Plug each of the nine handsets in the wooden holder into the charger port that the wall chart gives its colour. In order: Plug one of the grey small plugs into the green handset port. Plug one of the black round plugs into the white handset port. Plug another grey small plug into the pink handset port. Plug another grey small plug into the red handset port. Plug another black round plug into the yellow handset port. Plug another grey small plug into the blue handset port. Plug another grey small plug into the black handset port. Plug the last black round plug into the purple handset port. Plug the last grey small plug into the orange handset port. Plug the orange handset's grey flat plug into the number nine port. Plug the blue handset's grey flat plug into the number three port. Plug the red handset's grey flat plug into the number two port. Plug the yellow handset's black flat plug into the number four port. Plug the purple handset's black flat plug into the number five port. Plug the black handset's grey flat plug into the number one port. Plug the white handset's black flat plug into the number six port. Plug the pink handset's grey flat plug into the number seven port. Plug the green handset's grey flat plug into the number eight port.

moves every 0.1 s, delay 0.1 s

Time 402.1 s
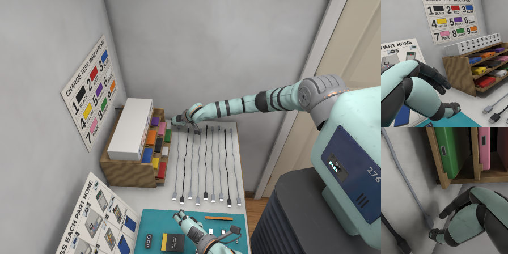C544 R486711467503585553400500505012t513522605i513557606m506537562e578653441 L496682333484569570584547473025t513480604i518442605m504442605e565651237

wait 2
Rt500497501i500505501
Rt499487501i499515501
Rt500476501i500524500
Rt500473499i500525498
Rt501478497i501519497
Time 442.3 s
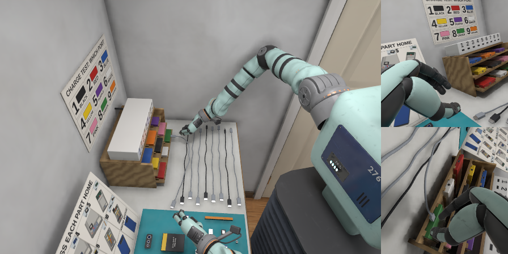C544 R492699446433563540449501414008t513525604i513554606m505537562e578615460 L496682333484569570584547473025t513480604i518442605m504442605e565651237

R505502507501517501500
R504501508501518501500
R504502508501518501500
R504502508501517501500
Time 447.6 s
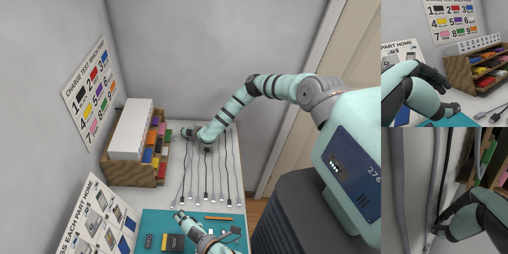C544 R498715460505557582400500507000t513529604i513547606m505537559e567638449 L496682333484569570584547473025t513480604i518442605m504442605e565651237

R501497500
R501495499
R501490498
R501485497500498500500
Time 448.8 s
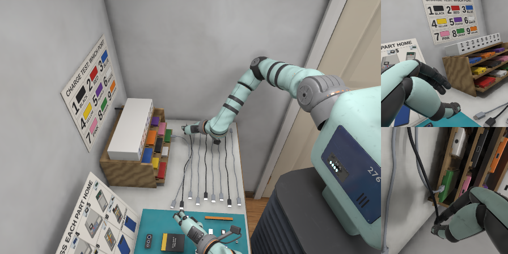C544 R497698447473557578406500467000t513529605i514546606m505537559e572622457 L496682333484569570584547473025t513480604i518442605m504442605e565651237

R500498482500481500500
R499498483499481501500
R498498483499482500500
R498498483500482500500
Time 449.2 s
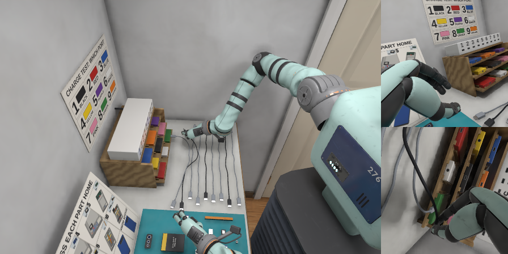C544 R495698439452557567419500442000t513529605i514546606m505537559e573619458 L496682333484569570584547473025t513480604i518442605m504442605e565651237

R498498483500481500500
R498498484500481500500
R497498484500481500500
R496498484499481500500
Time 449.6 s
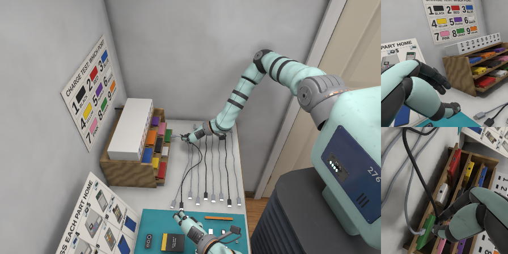C544 R493698431436557551438500421000t513529605i514546606m505537559e574617459 L496682333484569570584547473025t513480604i518442605m504442605e565651237

R496499484499481500500
R496501484500481501500
R496504483500482501500
R496507483500482500500
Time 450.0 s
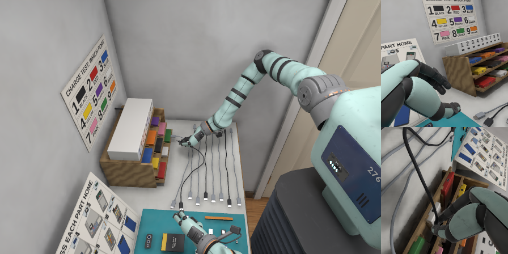C544 R490699423423557530463500407000t513529605i514546606m505537559e575620459 L496682333484569570584547473025t513480604i518442605m504442605e565651237

R495510486500484500500
R494510490500486500500
R494507493500488500500
R494504496500490499500
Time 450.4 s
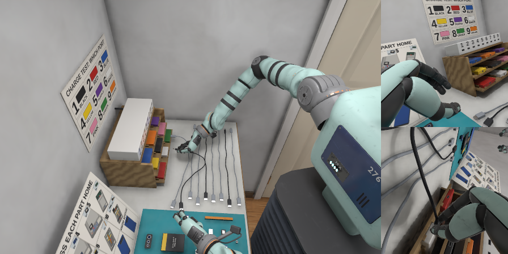C544 R487703418418556512485500401000t513529605i514546606m505537559e568622456 L496682333484569570584547473025t513480604i518442605m504442605e565651237

R495501498500494499500
R497500499500496500500
R499499499500498500500
hold
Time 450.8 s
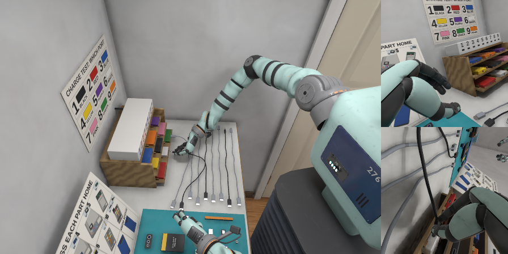C544 R485705417418557505494500400000t513529605i514546606m505537559e564621455 L496682333484569570584547473025t513480604i518442605m504442605e565651237

hold
hold
hold
R499498500500500496500
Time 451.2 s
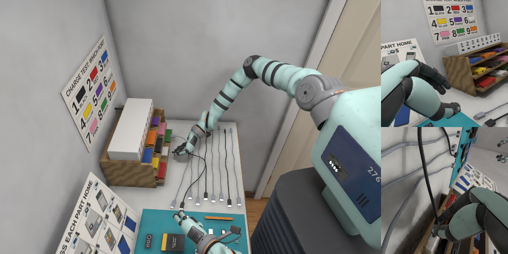C544 R485705417418557505494500400000t513529605i514546606m505537559e563621455 L496682333484569570584547473025t513480604i518442605m504442605e565651237

R497497500499500493500
R495497500499499492500
R496497501500499492500
R498497500500500495500
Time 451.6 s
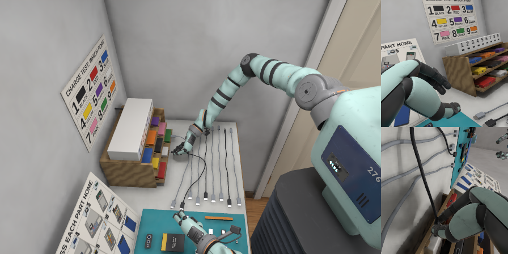C544 R483705418424565504495499400000t513529605i514546606m505537559e558617453 L496682333484569570584547473025t513480604i518442605m504442605e565651237

hold
hold
hold
Rt502506498m500500499
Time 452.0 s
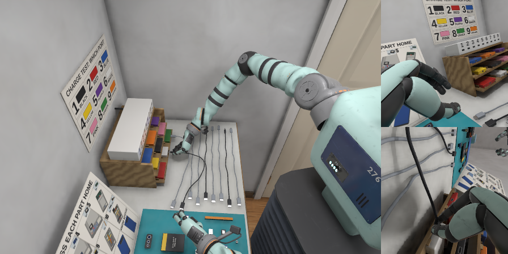C544 R483705418426567504494499400000t513529605i514546606m505537559e558616453 L496682333484569570584547473025t513480604i518442605m504442605e565651237

hold
R500499500
Rt501505499m500500499
R500498499
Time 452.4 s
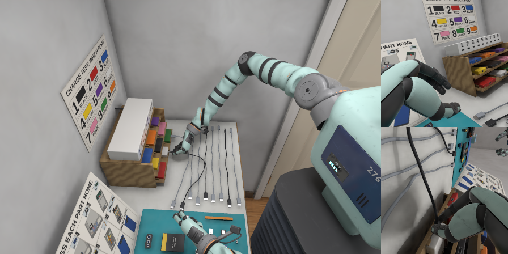C544 R482705418426567504494499400000t514529604i514546606m505537558e557616453 L496682333484569570584547473025t513480604i518442605m504442605e565651237

R499498499
R499498500
R499497500
R499497499
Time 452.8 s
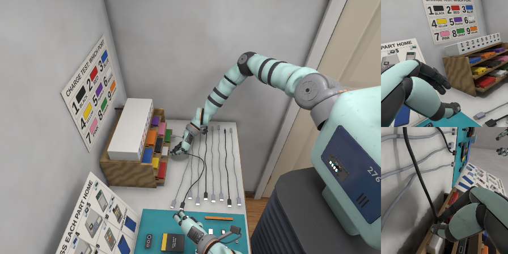C544 R482705418426567504494499400000t514529605i514546606m505537558e557616453 L496682333484569570584547473025t513480604i518442605m504442605e565651237

R499498499
Rt500506498i501494498
Rt500507498i501493498m500500499
Rt500508497i501492497m500500498
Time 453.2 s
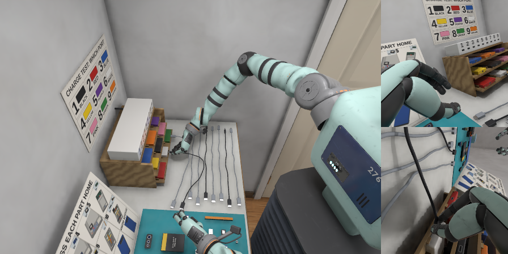C544 R482705418426567504494499400000t514529604i514546606m505537558e557616452 L496682333484569570584547473025t513480604i518442605m504442605e565651237

Rt500510497i502490496
R498499499t501516494i503484493m500500498
R497499500t501519492i503481491m500501498
R497499500
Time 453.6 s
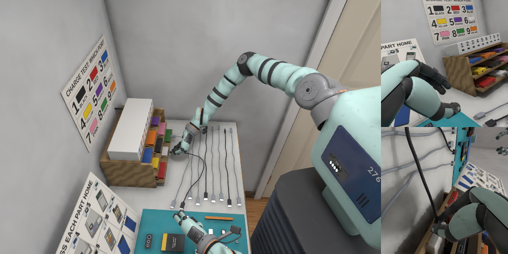C544 R481705418426567504495499400000t514530604i514545606m506537555e556617452 L496682333484569570584547473025t513480604i518442605m504442605e565651237

R497499499t501519492m500501498
R497498499t501518493i503480491
R496498500
R496499500
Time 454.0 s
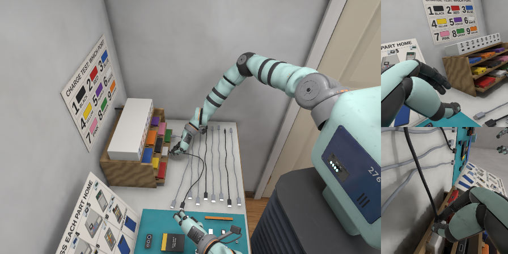C544 R480705418426567504494499400000t514531604i514546606m506538553e556617452 L496682333484569570584547473025t513480604i518442605m504442605e565651237

R496499499
hold
hold
hold
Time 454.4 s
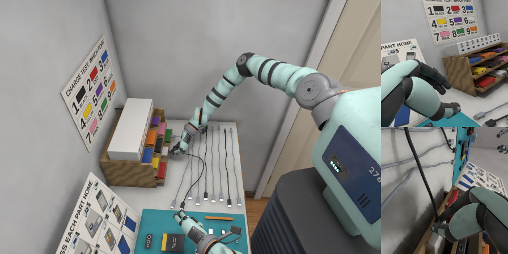C544 R480705418426568504495499400000t515531604i514546606m506538553e555617452 L497682333484569570584547473025t513480604i518442605m504442605e565651237

Rt500519492i504479490
R496498500t500520492i505478490
R495498500i505478489
R495499500
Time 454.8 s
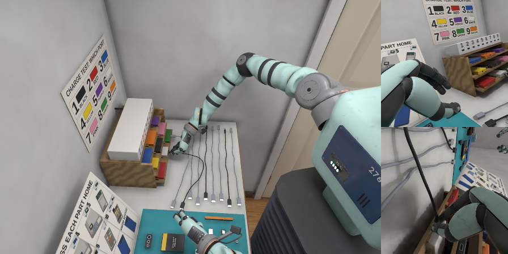C544 R480705418426567504495499400000t515531604i513546606m506538553e555617451 L496682333484569570584547473025t513480604i518442605m504442605e565651237

R496499500
R496498500
R495498500
R495499500
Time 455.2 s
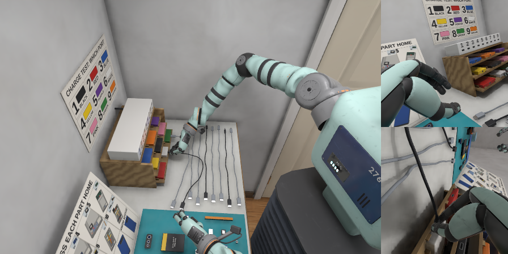C544 R479705418426568503495499400000t515530604i514545606m506538553e554617451 L497682333484569570584547473025t513480604i518442605m504442605e565651237

R495499500
hold
Rt498520491
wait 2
Rt498517493i503482492
R497499500t498514495i503485494
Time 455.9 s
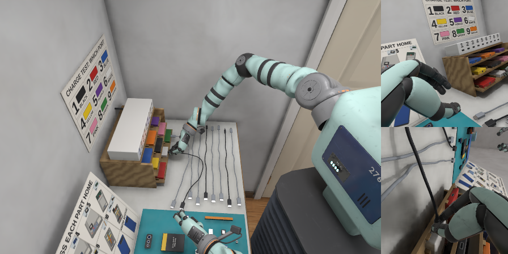C544 R479705418426568503495499400000t515530604i514545606m506538553e554617451 L497682333484569570584547473025t513480604i518442605m504442605e565651237

R499499500t497512496i502487495
R500499500t497510497i501488496
R500499500t497509497i501489496
R501498500i502490496
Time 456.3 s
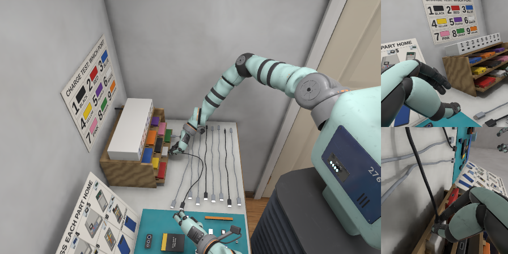C544 R479705418426567504495499400000t513530604i514546606m506538553e555617451 L496682333484569570584547473025t513480604i518442605m504442605e565651237

Rt498508497
Rt498508498i502491497
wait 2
R501499499t498507498i501491497
R502499499
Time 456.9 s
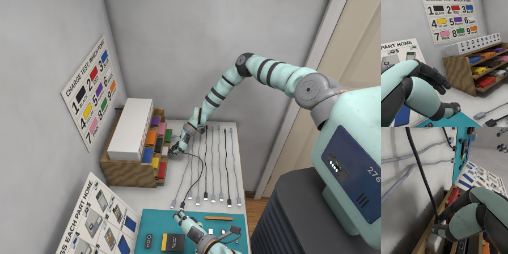C544 R479705418426567504494499400000t513529604i514546606m506538553e555617451 L496682333484569570584547473025t513480604i518442605m504442605e565651237

R503499499
Rt499506498i501493498m500499501
Rt500504498i501495498m500499502
R502498499i500495498m500499503
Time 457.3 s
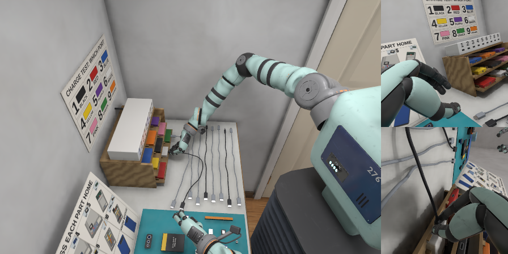C544 R479705418426567504494499400000t512529604i514546606m506537554e555617452 L496682333484569570584547473025t513480604i518442605m504442605e565651237

Rt500505498
R502498499t500506499m500500502
Rt500504499i500496499
Rt500501500i500499500m500500499
Rt500499500i500501500m500500499
Rt500499500i500501500
Rt500498500i500502500
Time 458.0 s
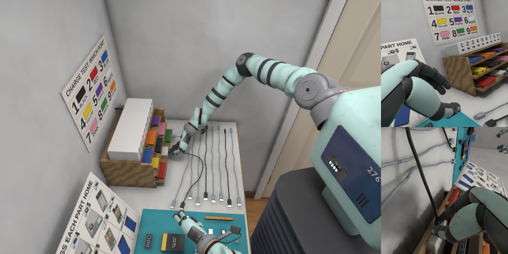C544 R480705418426567504494499400002t512527604i513547606m506537556e556617452 L496682333484569570584547473025t513480604i518442605m504442605e565651237

Rt500497500i500503500
Rt500494500i499507500m500500501
Rt501495500i500508500m500500502
Rt501497500m500501503
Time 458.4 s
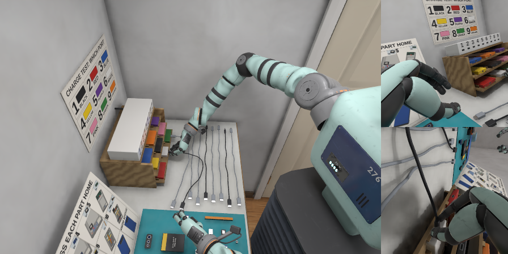C544 R480705418426567504494499400010t512523605i513553606m506537556e556617452 L496682333484569570584547473025t513480604i518442605m504442605e565651237

Rt501500500i500503499m500501503
Rm500501503
hold
hold
Rm500500501
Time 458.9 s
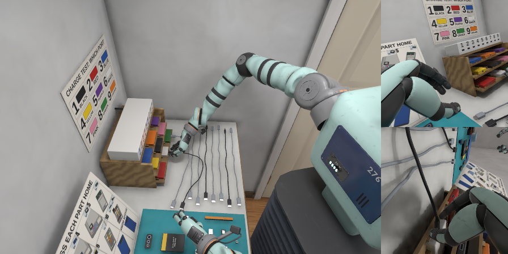C544 R480705418426567504494499400012t513523604i513556605m506538561e556617452 L496682333484569570584547473025t513480604i518442605m504442605e565651237

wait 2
R503496499m500499501
R505493499
R508489499
R511486499m500499501
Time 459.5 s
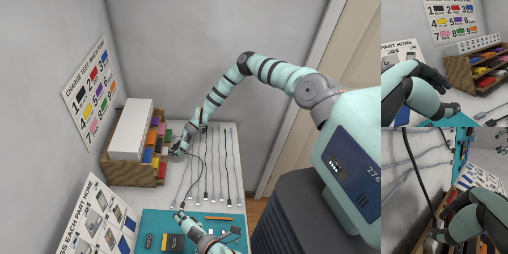C544 R481703418426567504494499400011t513523604i513556605m506537562e557615453 L496682333484569570584547473025t513480604i518442605m504442605e565651237

R513485498500501500500
R513486498500504501500
R511489501501510501500
R510491503501514501500e532514510
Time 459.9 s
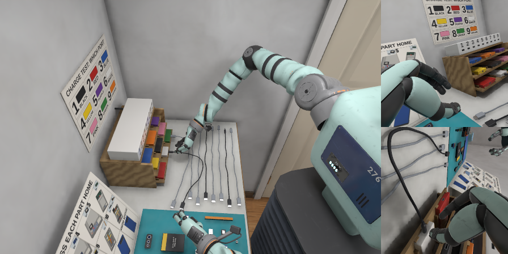C544 R486698418426567510486500401011t513523604i513556605m506536562e565613457 L496682333484569570584547473025t513480604i518442605m504442605e565651237

R509493506501514501500e535521508
R509494505500511501500e522511505
R507494505500510501500e498488502
R505493512501514502500e488477500
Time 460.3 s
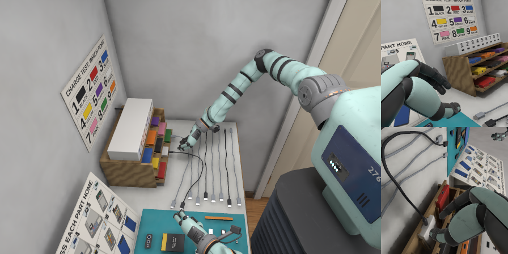C544 R490696421429566523469500405011t513523604i513556605m506536562e573615459 L497682333484569570584547473025t513480604i518442605m504442605e565651237

R506494519502517501500
R508494522502518501500
R508496522502518501500
R507495522502518501500
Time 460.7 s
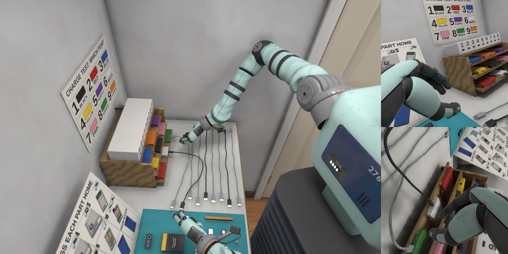C544 R493694431437565543445502417011t513523604i513556605m506536562e571608459 L496682333484569570584547473025t513480604i518442605m504442605e566651238

R506496523502518501500
R506497521502518501500
R507497520502518501500
R508498518502518502500
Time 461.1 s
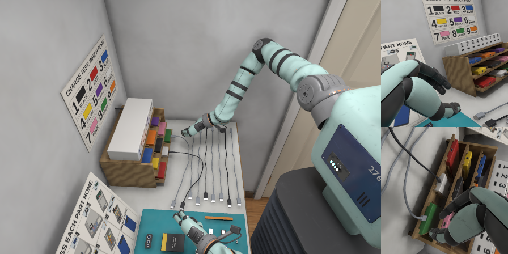C544 R496693441450563560425503434011t513523604i513556605m506536562e571606460 L496682333484569570584547473025t513480604i518442605m504442605e566651238

R508499517501518502500
R508501516501518501500
R507503515502518501500
R507504515502517501500
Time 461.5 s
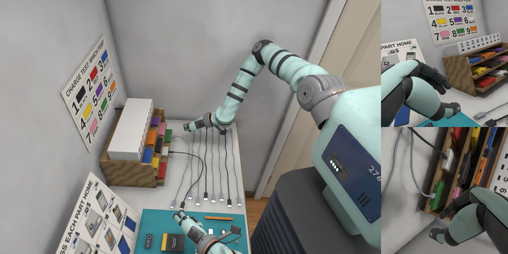C544 R500694449467561572410502457011t513523604i513556605m506536562e570609459 L496682333484569570584547473025t513480604i518442605m504442605e566651238

R507506516502517501500
R507508516502518501500
R506510515501518501500e499521496
R506511515501518501500
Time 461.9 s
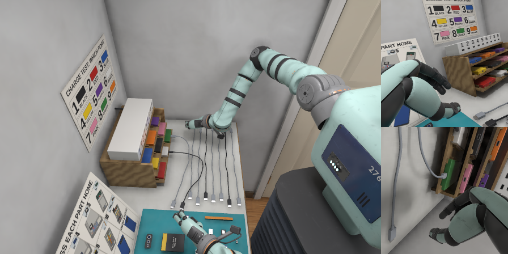C544 R503699457487559580402502483011t513523604i513556605m506536562e570616458 L496682333484569570584547473025t513480604i518442605m504442605e566651238

R506512514502517501500
R505513512502513501500
R504514509501509501500
R504514507500506501500
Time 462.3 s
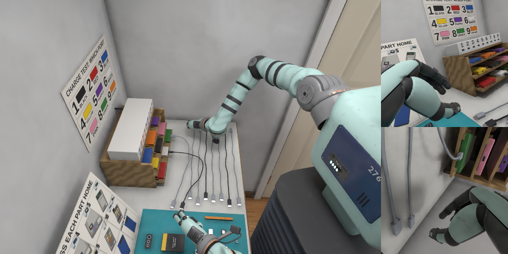C544 R505705462503557582400501503011t513523604i513556605m506536562e568624455 L496682333484569570584547473025t513480604i518442605m504442605e565651237

R503514505500504501500
R503511504
R502506502501501500500
R502502500
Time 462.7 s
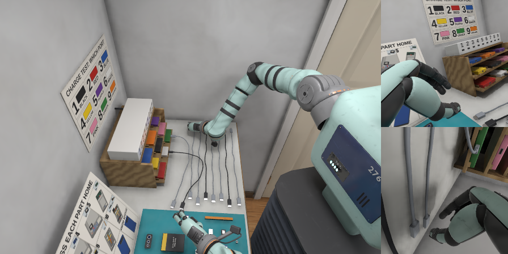C544 R506711465506557582400500507011t513523604i513556605m506536562e568629454 L496682333484569570584547473025t513480604i518442605m504442605e565651237

R501499500500500500500
R501498500
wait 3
R500499500
R500501500
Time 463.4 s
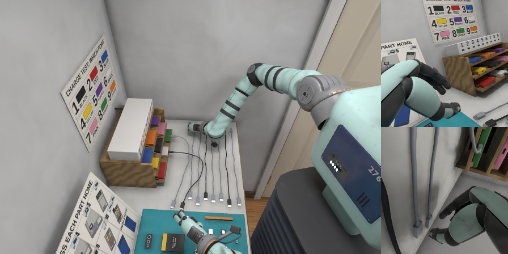C544 R506711465506557582400500507011t513523604i513556605m506536562e568629454 L496682333484569570584547473025t513480604i518442605m504442605e565651238

R501503499
R501503499
R501503500
R501503500
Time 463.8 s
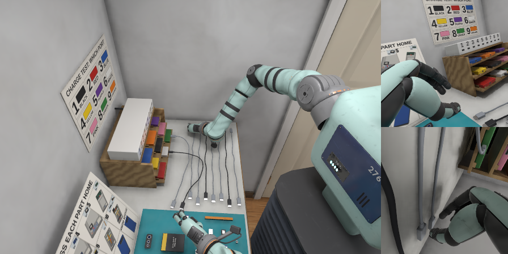C544 R506713465506557582400500507011t513523604i513556605m506536562e568631453 L496682333484569570584547473025t513480604i518442605m504442605e565651238

R501503499
R501503499
R501503499
R501498499
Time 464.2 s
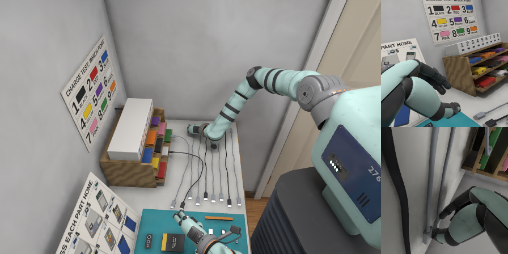C544 R506715465506557582400500507011t512523604i513556605m506536562e568632452 L496682333484569570584547473025t513480604i518442605m504442605e565651238

hold
hold
hold
hold
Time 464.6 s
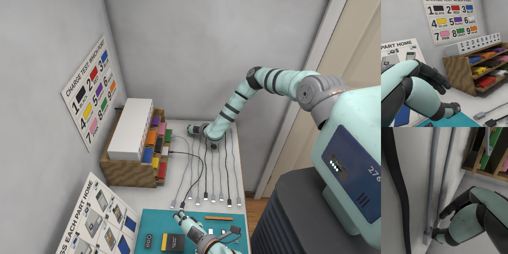C544 R506715465506557582400500507011t512523605i513556605m506536562e568632452 L496682333484569570584547473025t513480604i518442605m504442605e565651238

hold
R501498500t500501500
Rt500505500i500497500
R501499500
Rt500505500i500496500
R501499499t500505500i500496500
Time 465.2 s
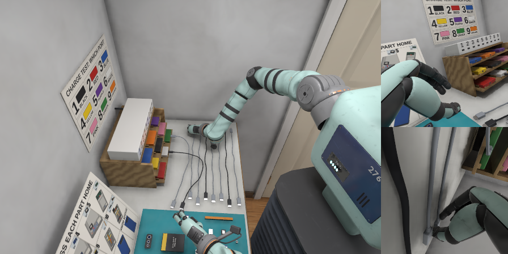C544 R506715465506557582400500507006t512527605i513554605m506536562e568632452 L496682333484569570584547473025t513480604i518442605m504442605e565651238

R501500499t500505500i500496500
Rt501505500i501495500
Rt501505500i501494500
R501499500t501502499i501496499
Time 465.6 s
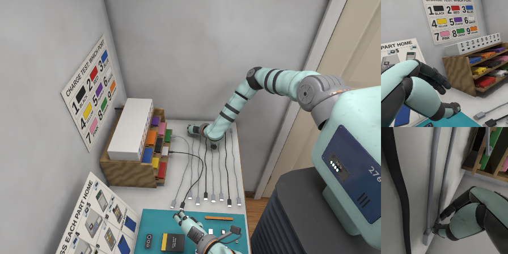C544 R506715465506557582400500507001t512530605i513552606m506536562e568632452 L496682333484569570584547473025t513480604i518442605m504442605e565651238

Rt501505498i501493498m500500498
R502500500m500500497
Rt501508498i502492498
Rm500500497
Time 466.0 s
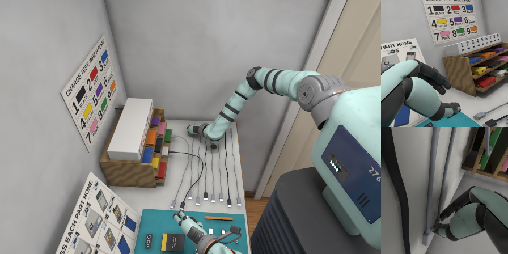C544 R506715465506557582400500507000t512531604i513552606m506536560e568632452 L496682333484569570584547473025t513480604i518442605m504442605e565651238

hold
hold
R501498500t500506498m500500498
R501496500
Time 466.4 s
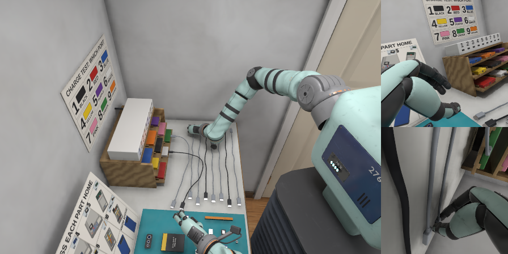C544 R506715465506557582400500507000t513532605i513552606m506537558e568632452 L496682333484569570584547473025t513480604i518442605m504442605e565651238

R501494499
R501491499t500505499i500493498
R501489499500499500500t501505499
R502487499499497500500
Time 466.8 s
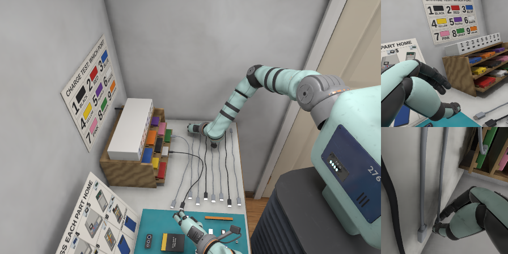C544 R506712465506557582400500507001t512531605i513551606m506537557e568630453 L496682333484569570584547473025t513480604i518442605m504442605e565651237

R502486499499494500500
R501486499500491500500
R500486499499488500500
R500486498499485499500
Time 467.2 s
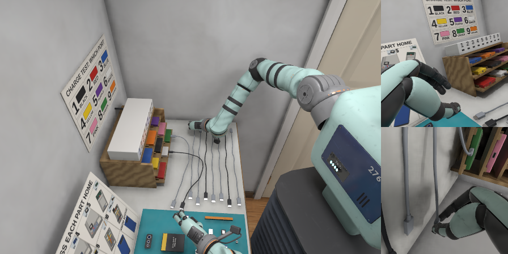C544 R506707464495558581400501493001t512531605i513551606m506537557e571622457 L496682333484569570584547473025t513480604i518442605m504442605e565651237

R500486496499484499500
R499487495499484500500
R498488495499484500500
R498489494499484499500
